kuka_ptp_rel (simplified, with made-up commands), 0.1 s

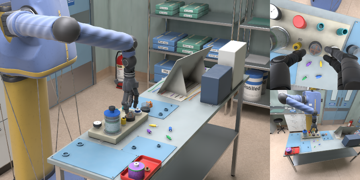R joints 101 25 -113 112 -69 2 76, 676 -55 78, 0 0 -100, -15 99 0, 57, tips 0 -40 176, 15 39 178, -15 39 178. Torso joints 792. Base. Camera 1766 -1875 1052, -46 80 -38, 87 50 0

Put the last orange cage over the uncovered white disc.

PTP_REL {A1 0.49, A2 -0.53, A3 0.38, A4 0.09, A5 -0.23, A6 0.67, A7 -1.33}
GRIP(53.2)
SET_thumb({thumb_x 0.0, thumb_y 3.5, thumb_z 0.0})
SET_index({index_x 0.0, index_y -3.4, index_z 0.0})
SET_middle({middle_x 0.0, middle_y -4.2, middle_z 0.0})
